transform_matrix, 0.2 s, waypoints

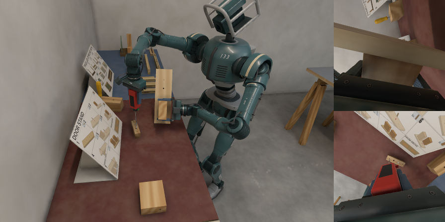R 573 -99 248, 1 -1 -100, 29 -96 1, 43. L 423 -94 132, 78 -62 1, 32 39 -86, 100. Base. Camera 1023 692 822, -52 -63 -58, -78 62 3
right matrix: 0.958 0.288 0.005 0.573 0.288 -0.958 -0.011 -0.099 0.002 0.012 -1.000 0.248; gripper: 0.043
left matrix: -0.535 0.323 0.781 0.423 -0.675 0.391 -0.625 -0.094 -0.508 -0.862 0.009 0.132; gripper: 0.100
base: 0.000 0.000 0.000

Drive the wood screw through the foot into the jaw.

right matrix: 0.958 0.288 0.006 0.573 0.288 -0.958 -0.011 -0.099 0.003 0.013 -1.000 0.249; gripper: 0.034
left matrix: -0.579 0.189 0.793 0.415 -0.760 0.229 -0.609 -0.091 -0.297 -0.955 0.011 0.131; gripper: 0.090
